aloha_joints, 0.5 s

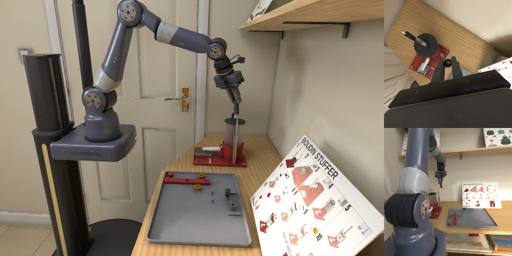R joints 5 32 73 17 52 121, 633 6 318, 41 19 -89, 70 -70 17, 19. Torso joints 555. Base. Camera 507 -1006 546, -5 94 -33, 100 6 2
[0.079, 0.555, 1.282, 0.289, 0.914, 2.107, 0.17, 0.555, 0.000, 0.000, 0.000]

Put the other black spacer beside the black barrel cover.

[0.028, 0.590, 1.255, 0.313, 0.892, 2.463, 0.00, 0.555, 0.000, 0.000, 0.000]
